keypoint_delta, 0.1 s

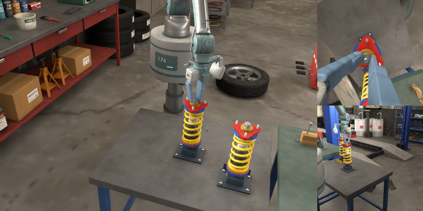R 190 659 1134, 1 100 1, 89 -1 46, 20. Base. Camera 972, 2 53 85, 100 -3 0

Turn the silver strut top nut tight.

R500503496514499518482500480 B500500500
